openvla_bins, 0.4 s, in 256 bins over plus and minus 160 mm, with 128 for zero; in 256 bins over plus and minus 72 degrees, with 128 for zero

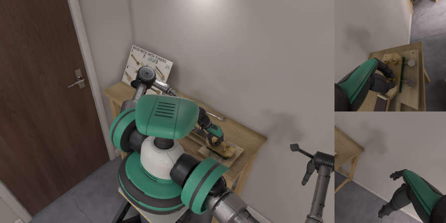R 582 253 935, 1 76 65, 67 -49 56, 96, tips 15 -11 123, 24 105 124, 6 105 125, -10 40 66, -21 39 59. L 260 180 1271, -1 75 66, -99 -8 8, 8, tips 15 -35 125, 23 -56 125, 5 -60 125, -10 -43 56, -22 -42 51. Base. Camera 1890, 0 -76 -65

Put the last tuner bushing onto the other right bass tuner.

128 128 128 128 128 128 255 128 128 128 128 128 128 128 128 128 128 128 128 128 128 128 129 128 128 128 163 159 0 128 128 128 128 128 128 128 128 128 128 128 128 128 128 128 128 128 128
